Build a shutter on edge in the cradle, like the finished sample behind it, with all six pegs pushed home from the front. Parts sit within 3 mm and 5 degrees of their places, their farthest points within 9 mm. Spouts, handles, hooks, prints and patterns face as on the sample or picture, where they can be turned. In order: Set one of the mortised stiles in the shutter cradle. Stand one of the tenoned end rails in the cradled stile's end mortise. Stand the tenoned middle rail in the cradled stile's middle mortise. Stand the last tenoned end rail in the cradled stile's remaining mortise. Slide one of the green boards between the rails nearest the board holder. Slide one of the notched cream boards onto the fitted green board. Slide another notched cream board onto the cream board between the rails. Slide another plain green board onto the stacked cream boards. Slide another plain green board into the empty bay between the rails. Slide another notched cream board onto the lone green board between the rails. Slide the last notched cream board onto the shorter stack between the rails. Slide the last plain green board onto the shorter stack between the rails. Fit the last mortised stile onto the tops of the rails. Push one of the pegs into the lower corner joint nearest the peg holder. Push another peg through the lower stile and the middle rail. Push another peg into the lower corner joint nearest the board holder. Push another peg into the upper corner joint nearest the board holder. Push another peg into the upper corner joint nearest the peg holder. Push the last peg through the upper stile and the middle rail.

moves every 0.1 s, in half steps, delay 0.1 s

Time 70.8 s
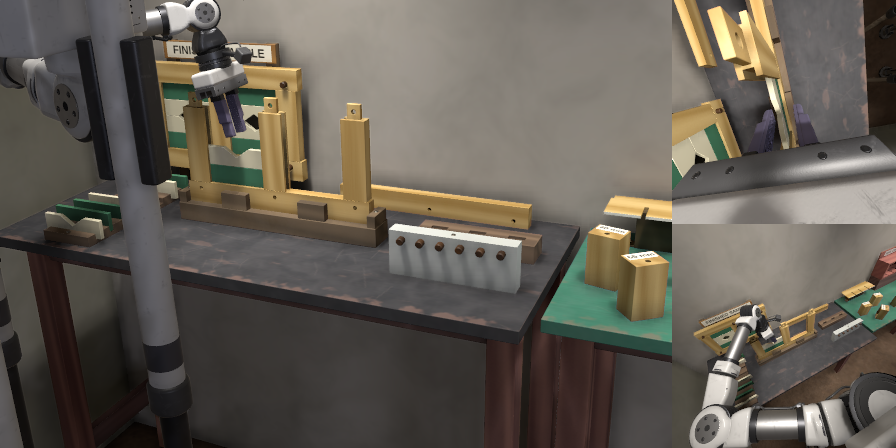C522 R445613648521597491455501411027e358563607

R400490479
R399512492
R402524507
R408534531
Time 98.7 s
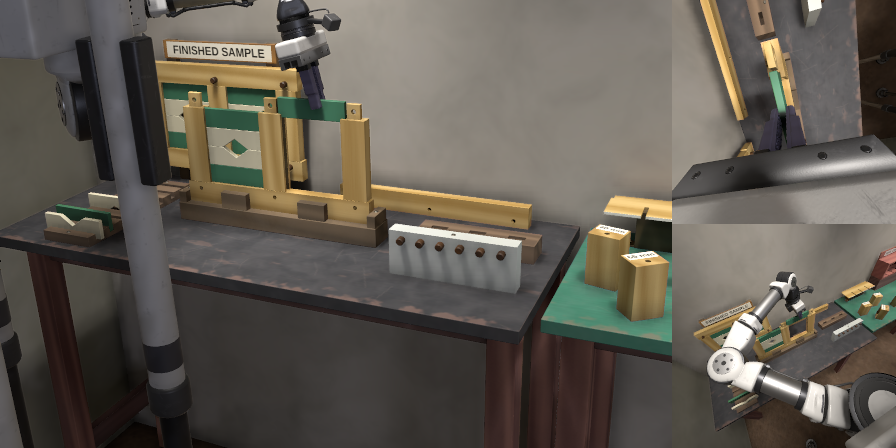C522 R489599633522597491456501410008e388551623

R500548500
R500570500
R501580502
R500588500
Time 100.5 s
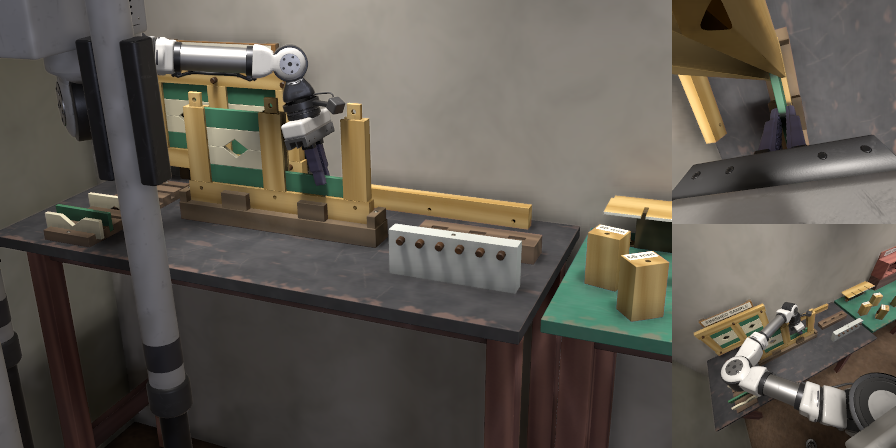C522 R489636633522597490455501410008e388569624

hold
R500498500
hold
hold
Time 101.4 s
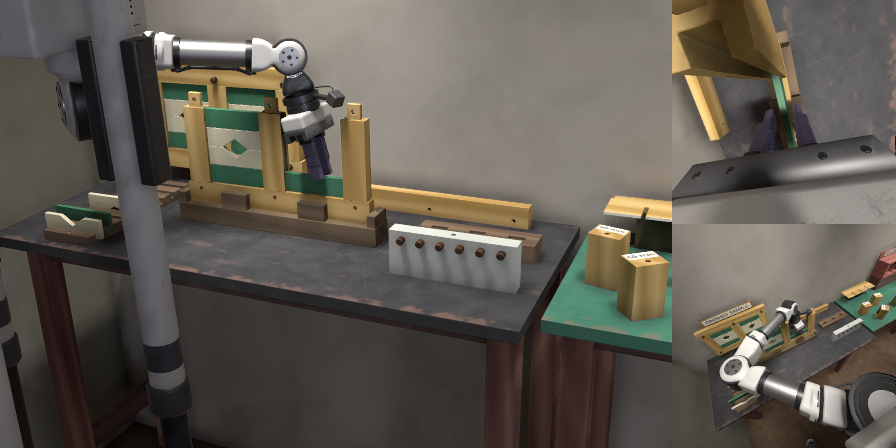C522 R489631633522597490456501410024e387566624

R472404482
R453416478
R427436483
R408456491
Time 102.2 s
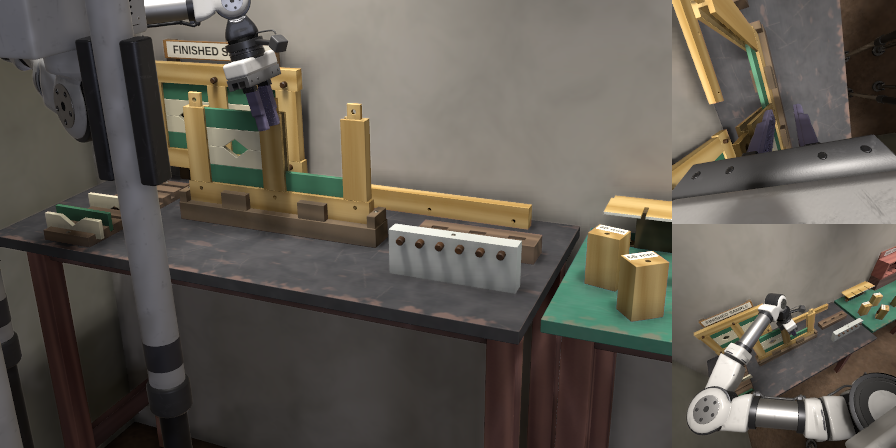C522 R463606629522597491456501410027e363556611

R391516509
R392520510
R392524510
R392526510
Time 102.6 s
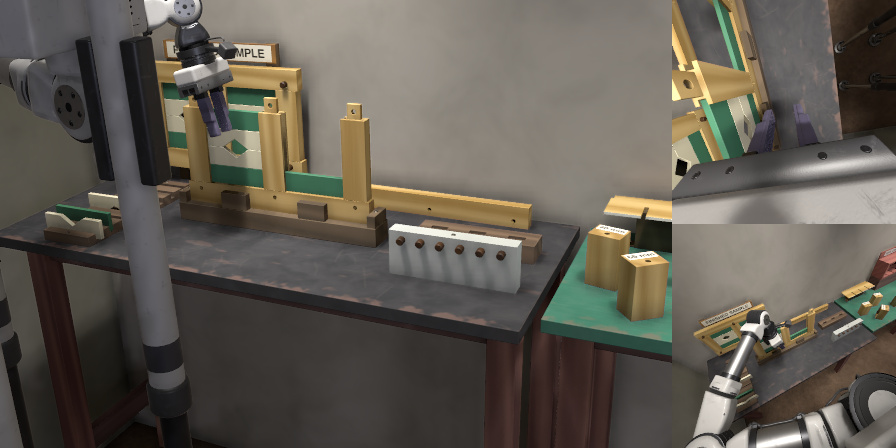C522 R440609631522597490456501410027e347560596

R393528512
R395530511
R395532511
R397534510
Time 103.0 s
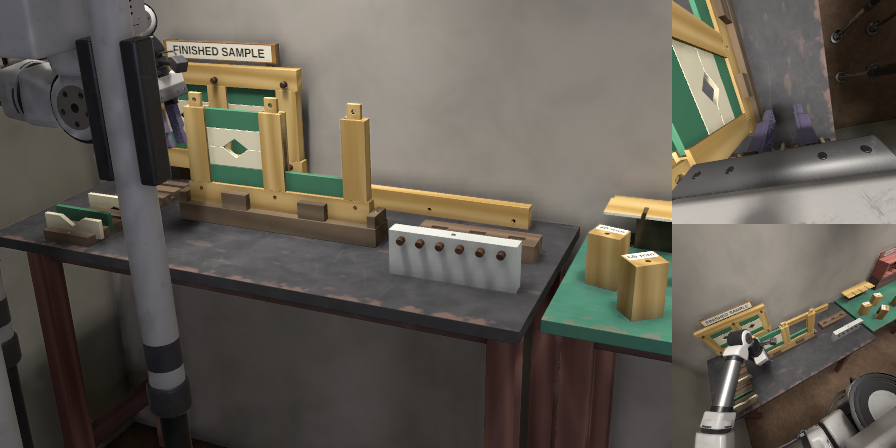C522 R418615634522597490456501410027e336566581

R397538510
R397540507
R398542509
R400546508
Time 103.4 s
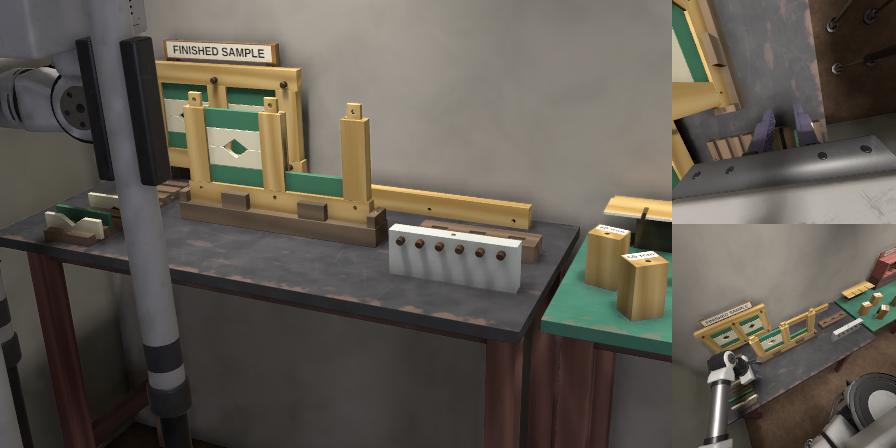C522 R396623636522597490455501410027e331571569

R405552507
R409558507
R427562505
R449564502
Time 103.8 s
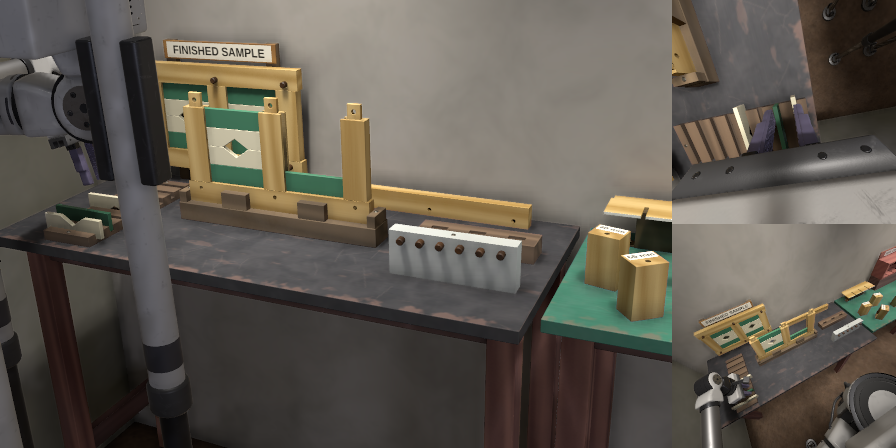C522 R376634637522597489456500410027e329576560

R475554502
R491542501
R500522500
hold
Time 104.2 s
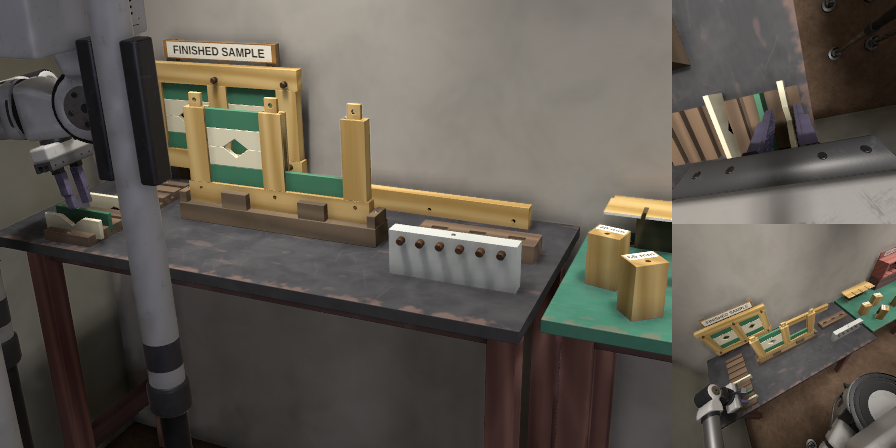C522 R369645638522597489455500410027e329581558

hold
R500500500
hold
hold
R500520500
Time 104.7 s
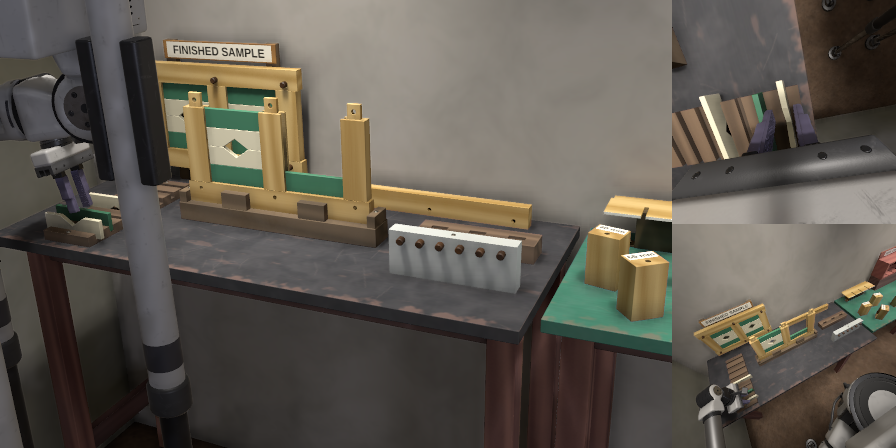C522 R369646638521597490455500410027e329581558

R497540499
R497550499498502501500
R498544501
R500526500500500500500
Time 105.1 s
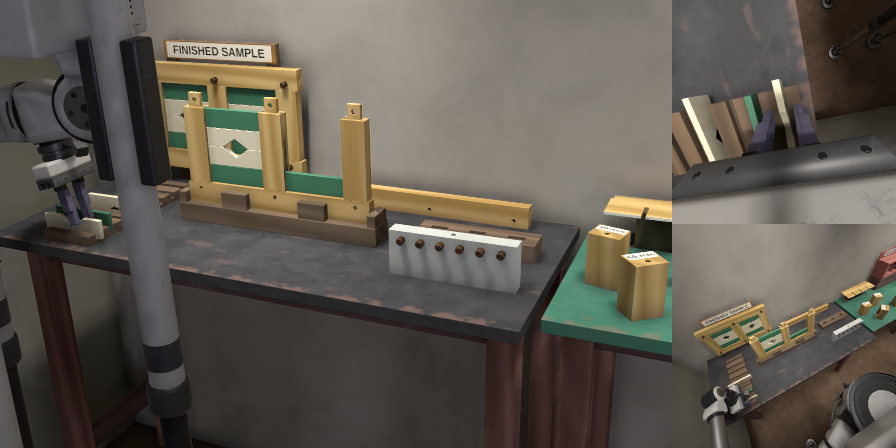C522 R369654638521597489455499411027e329584559

hold
R500500500
R500500500500500500473
hold
hold
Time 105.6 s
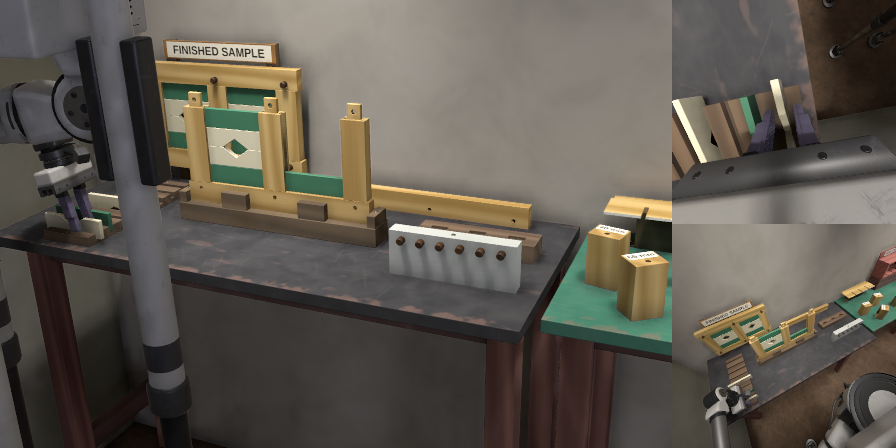C522 R369656638521597489455500411027e330586559

hold
hold
hold
hold
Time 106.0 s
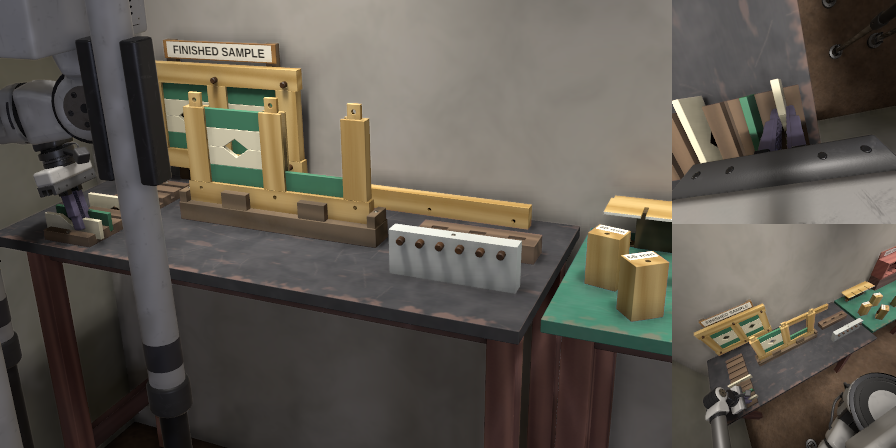C522 R369656638521597489455500411008e330586559

hold
R500476500e499496498
R504452499
R523432499
R547426498
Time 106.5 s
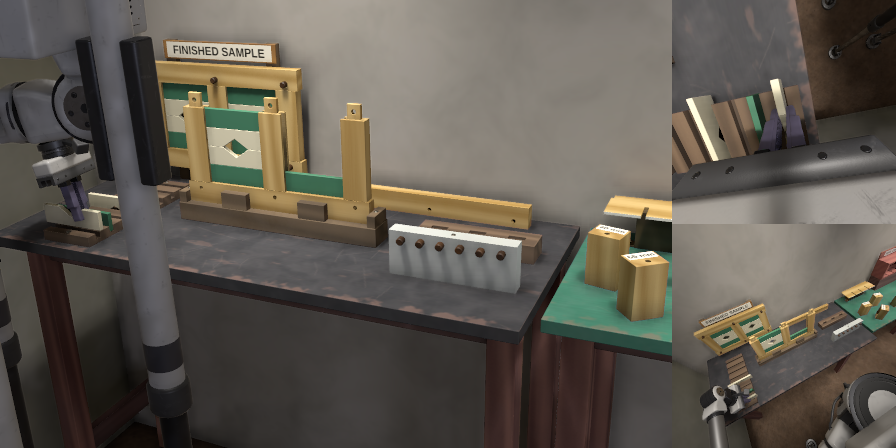C522 R370649638521597489455500411008e329584559

R571426499
R589434497
R598440496
R600444497
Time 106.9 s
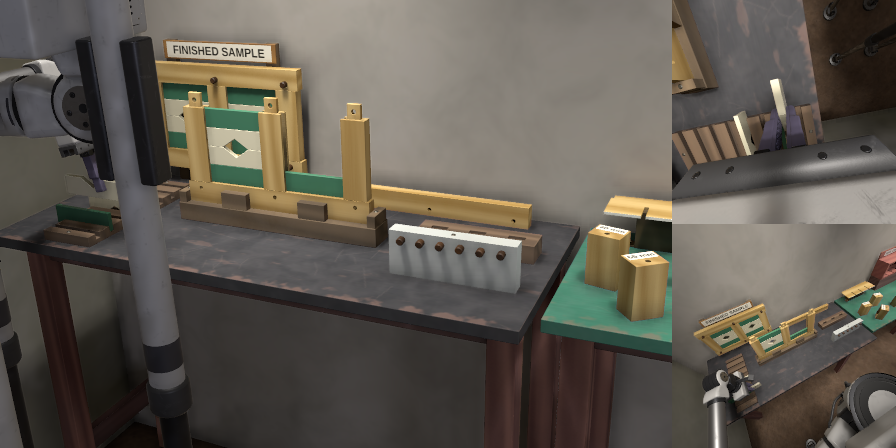C522 R385635637521597489455500411008e329577563

R600448497
R602450496
R602450496
R603448497
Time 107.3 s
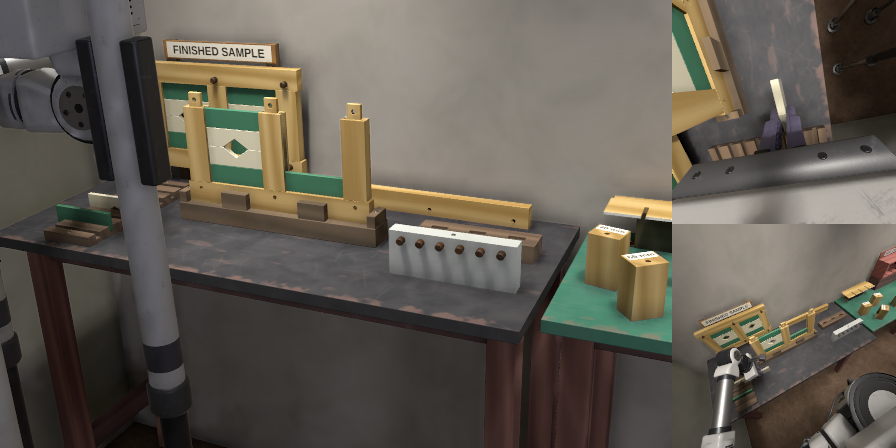C522 R406624636521597489455500411008e333572574

R603448497
R602448496
R602448496
R602448496
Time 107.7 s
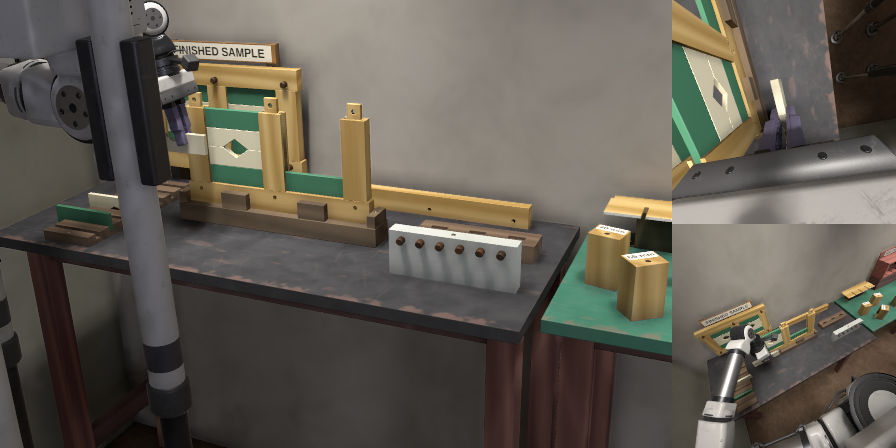C522 R427613635521597489455500411008e340565588

R600448497
R600448497
R600448497
R602448496
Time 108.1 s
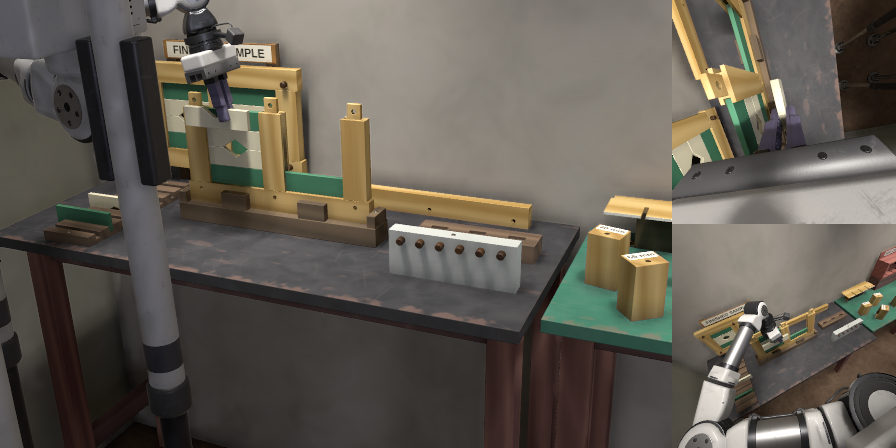C522 R449602634521597489455500411008e353558602

R604452495
R604454495
R605458496
R605464496
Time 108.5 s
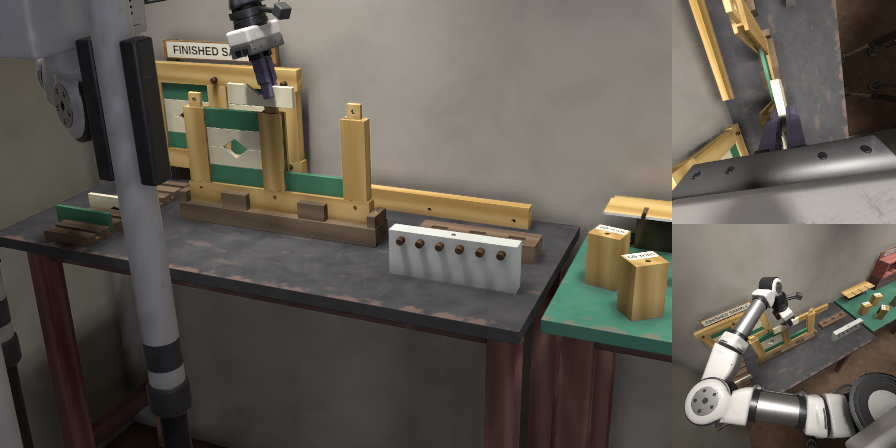C522 R470592633521597489455500411008e370550614

R598480496
R582496497
R553518497
R525536498
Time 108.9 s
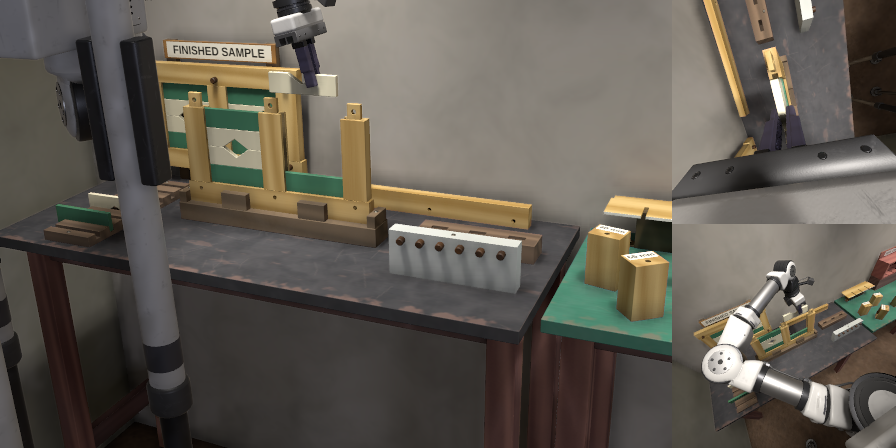C522 R489589632521597489455500411008e387545621

R507544500
R501540502
R500524500
hold
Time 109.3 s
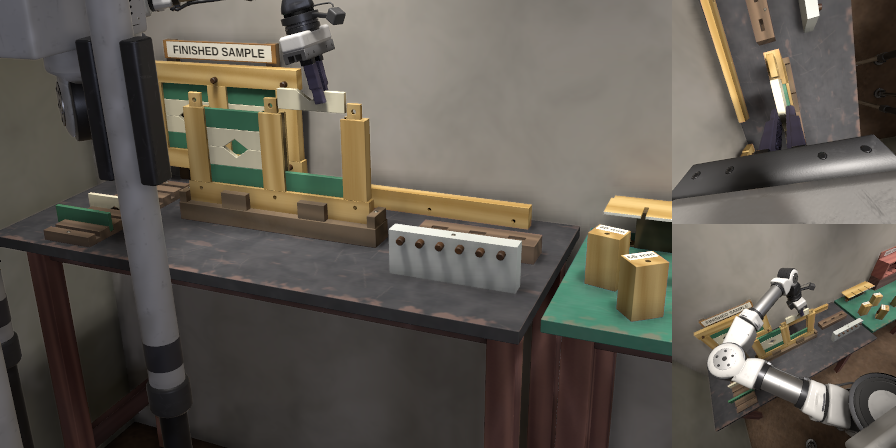C522 R491597632521597489455500411008e390548623

hold
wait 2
R500504500
R501508502502498499500
R501514502
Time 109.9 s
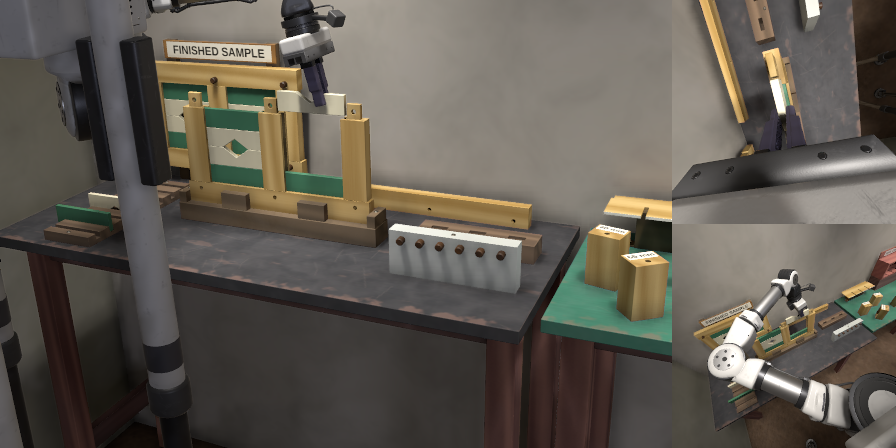C522 R491598632521597490455500411008e390549623

R500518500
R500514500
hold
hold
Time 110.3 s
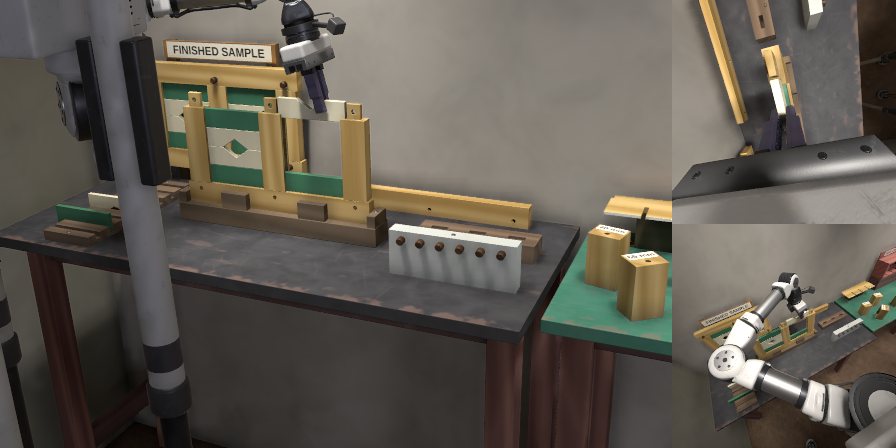C522 R491601632522597490456501410008e389550623

hold
hold
R500522500
R500546500
R500570500
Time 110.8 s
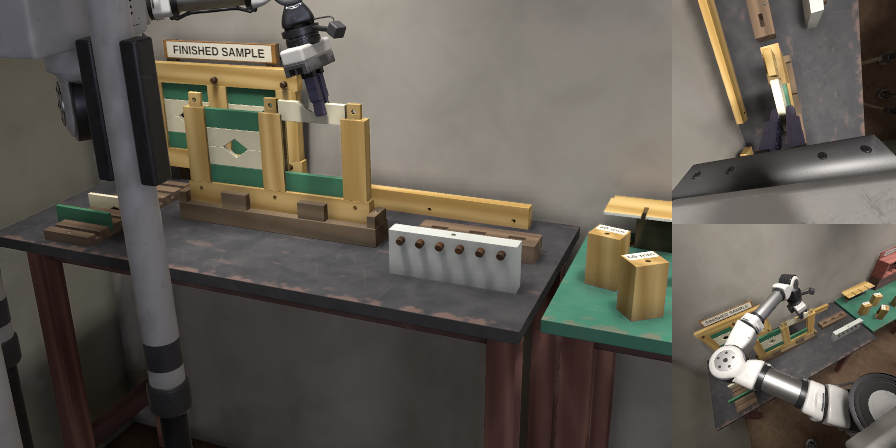C522 R491604632522597491456501410008e389551623

R500580500
R500586500
R500582500
R500566500
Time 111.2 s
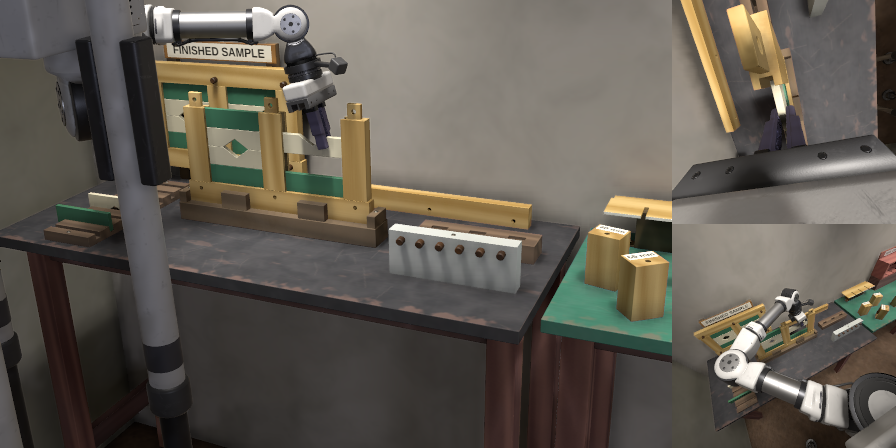C522 R491620632522597490456501410008e389558624

R500546500
R498524501
R500508500
hold
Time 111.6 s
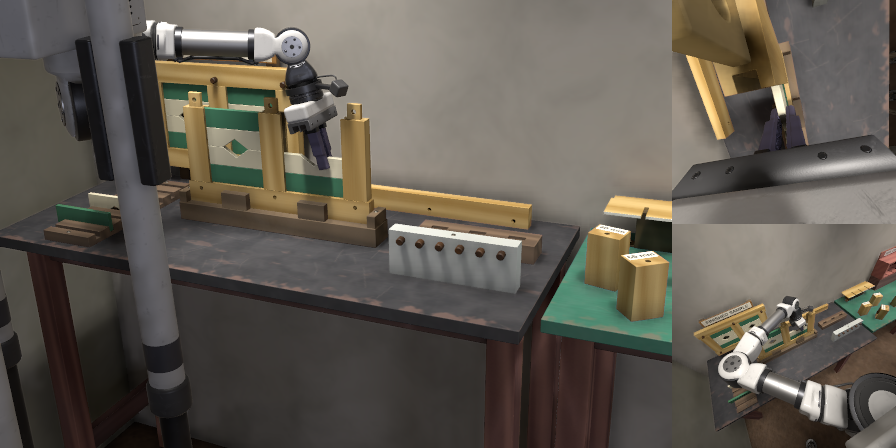C522 R491628632522597490456501410008e389563625

hold
R500502500
R498500501498500501516
hold
R500500500
hold
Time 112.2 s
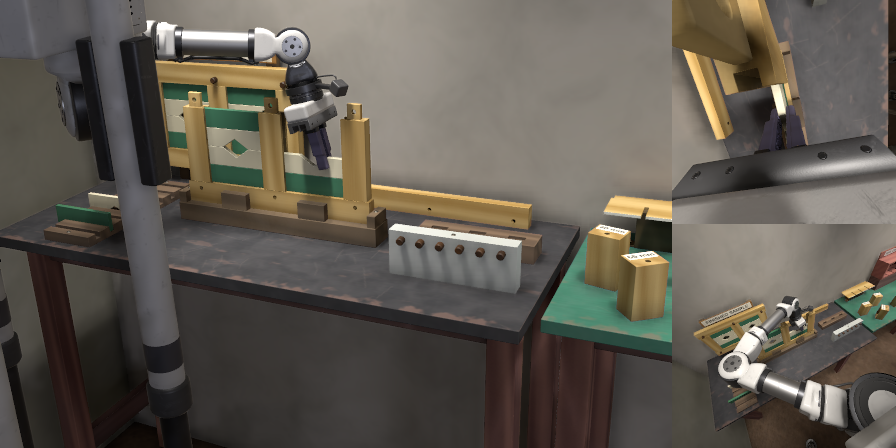C522 R491628632522597490456500410008e389563625

hold
hold
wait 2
R500476500
R497452499500500500503
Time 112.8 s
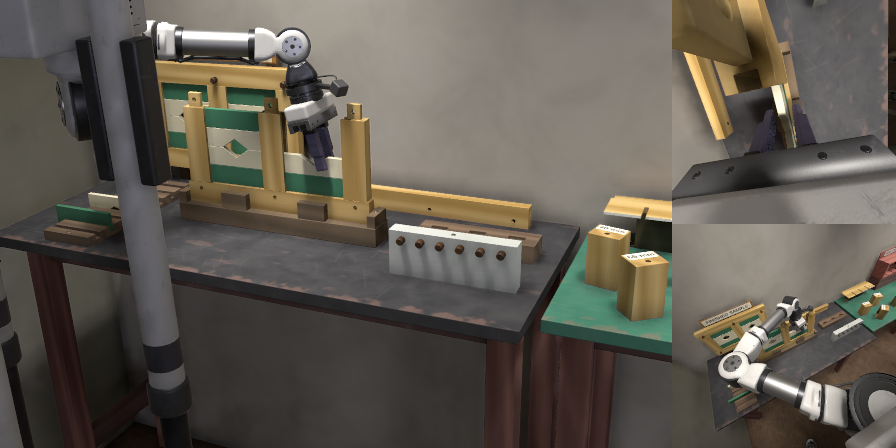C522 R491628632522597490456500410024e389563625

R488436496
R474436489
R445446481
R419462474
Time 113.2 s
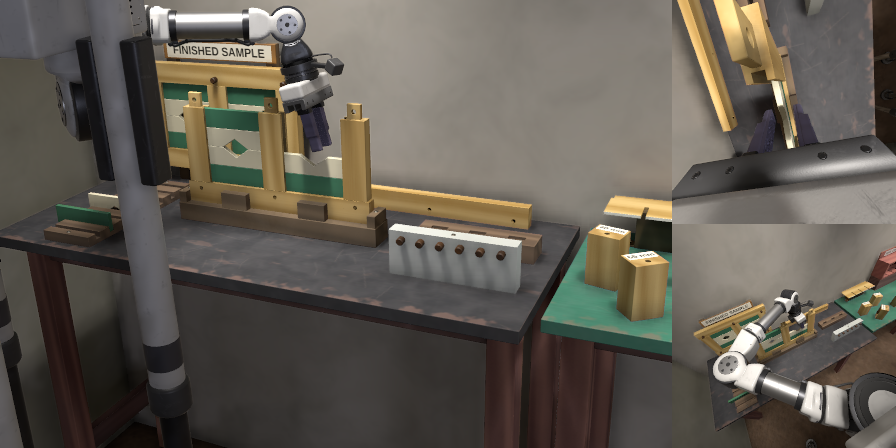C522 R488617631522597490456501410027e386558623

R400482474
R392498477500500500500
R388510485
R387514492
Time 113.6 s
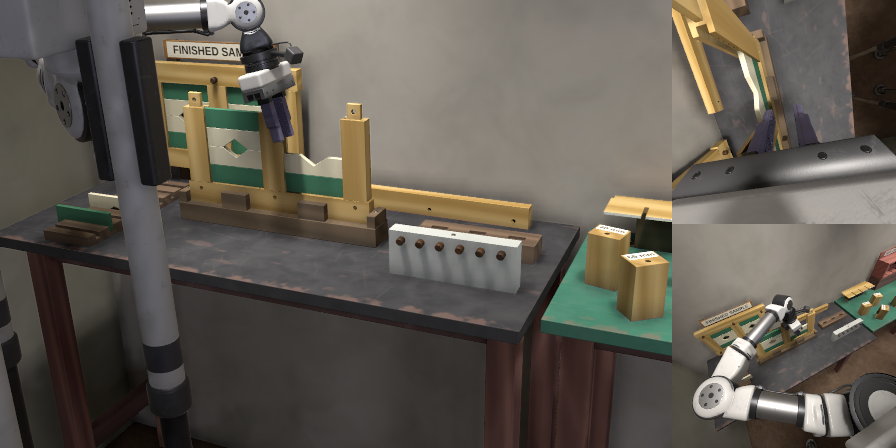C522 R469612626522597490456501410027e368556614

R388518501
R391522509
R389526517
R392528525
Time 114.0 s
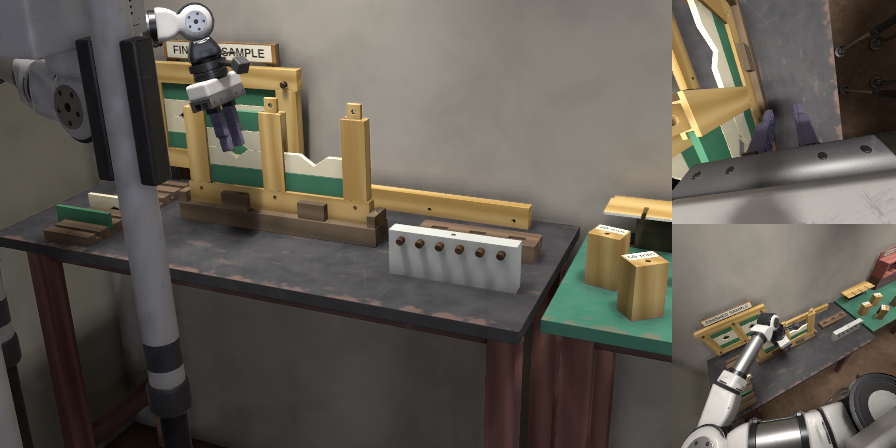C522 R446615626522597490456501410027e349560598

R395528533
R396528539
R401530545
R404530550
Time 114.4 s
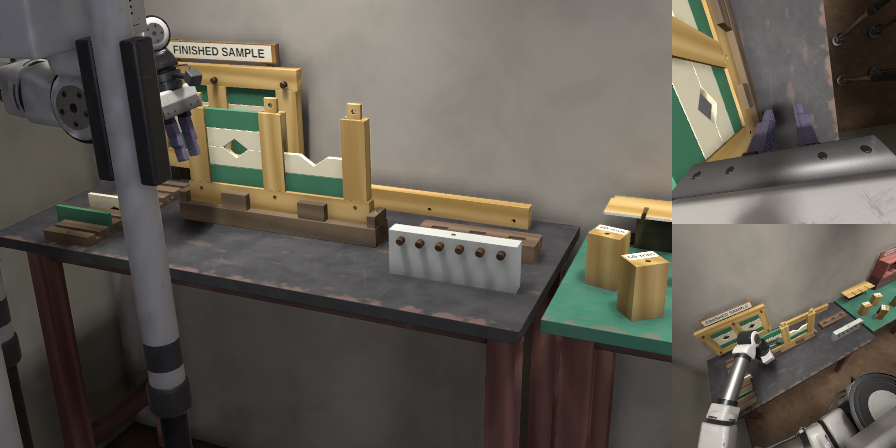C522 R424621633522597490456501410027e338565585

R407532556501500502500
R411532561
R414532566
R417534571
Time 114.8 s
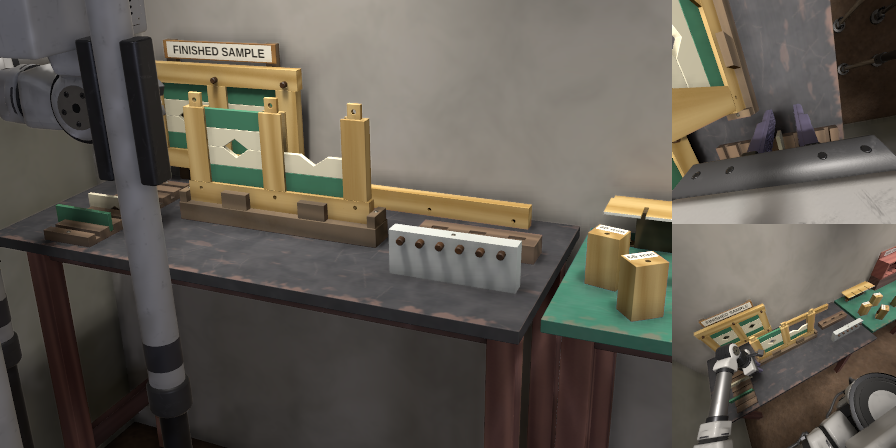C522 R404627644522597490456501410027e335569579

R424538573
R431544574
R447548561
R465550545
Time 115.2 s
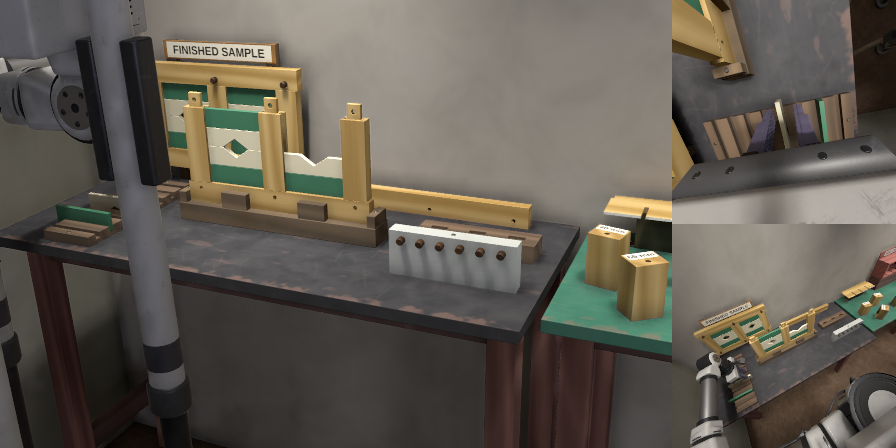C522 R388635659522597489456500410027e338573583

R484546523
R497540509
R501524502
hold
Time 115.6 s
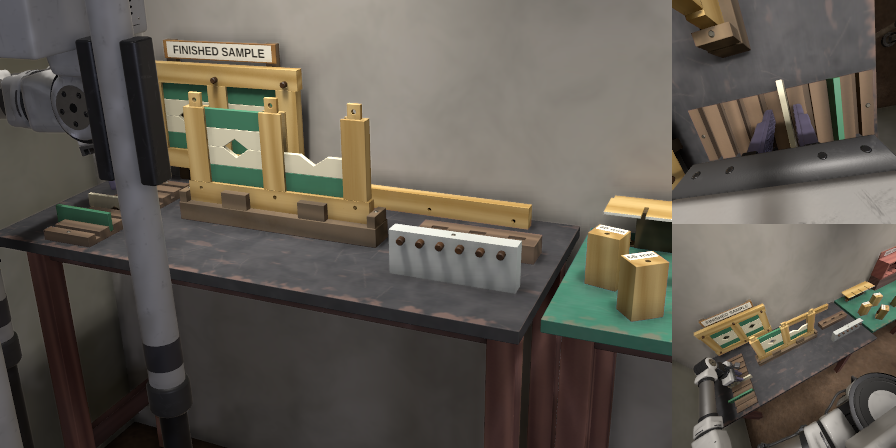C522 R383645665522597490456500410027e340577587

hold
hold
hold
R500520500500502500500
R500540500501502502500
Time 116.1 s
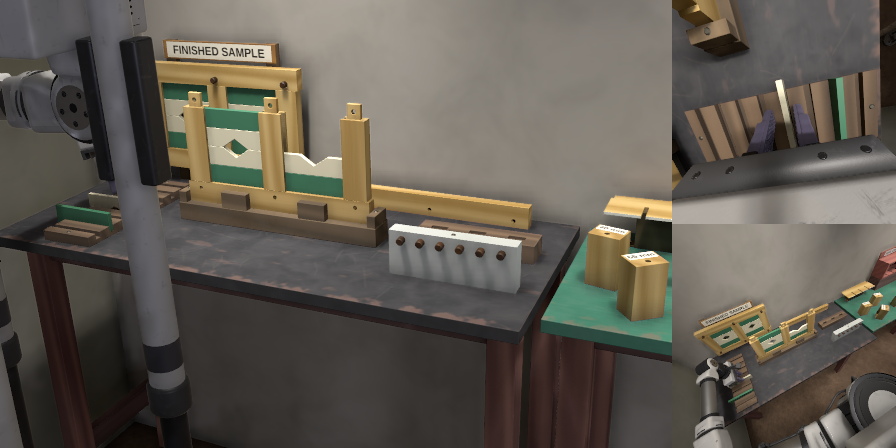C522 R384646665521597490456500410027e340578587

R500550500
R500542500
R500526500
hold
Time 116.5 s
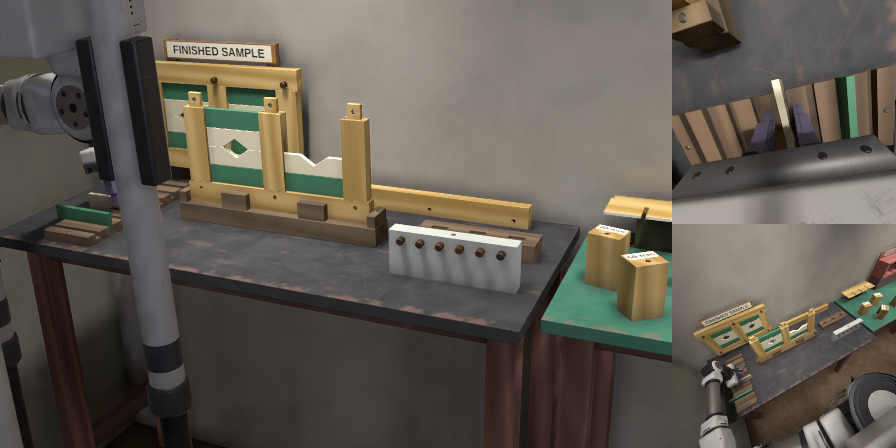C522 R384655665521597490455500411027e341582587

hold
R499500498500500500473
hold
R500500500
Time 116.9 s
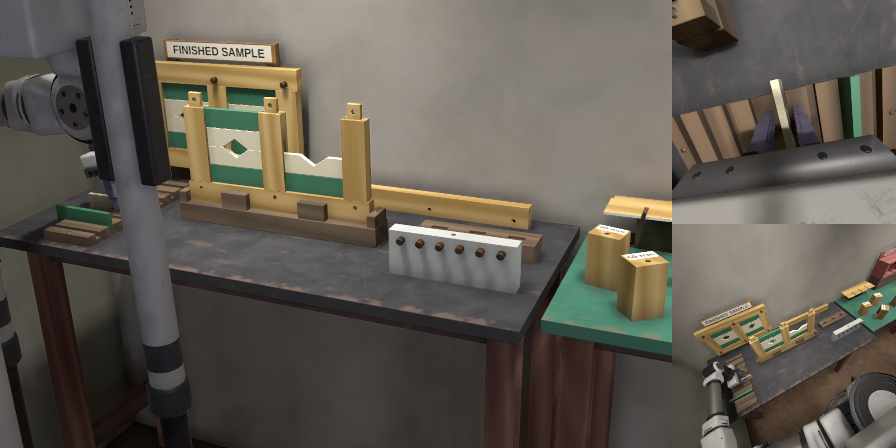C522 R384656665521597490455500411027e341583587

hold
hold
hold
hold
